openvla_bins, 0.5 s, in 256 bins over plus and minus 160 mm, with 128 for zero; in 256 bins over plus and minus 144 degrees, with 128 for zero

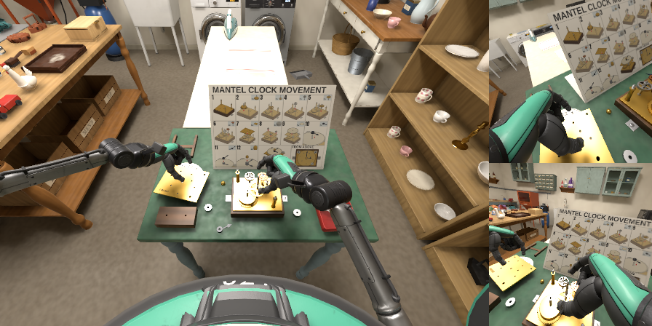R 48 43 586, -55 39 74, -3 -89 45, 38, tips 15 10 124, 15 84 125, 6 43 74, -10 40 66, -21 39 60. L -194 20 669, 39 64 67, -18 76 -63, 38, tips 15 -10 124, 15 -83 125, 6 -44 75, -10 -40 66, -22 -39 60. Base. Head 0 52. Camera 1489, 0 -62 -78

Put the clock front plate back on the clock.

39 119 147 122 132 137 107 128 128 128 128 128 128 128 128 128 128 128 128 128 128 128 50 136 152 127 136 126 106 128 128 128 128 128 128 128 128 128 128 128 128 128 128 128 128 128 128 128 128
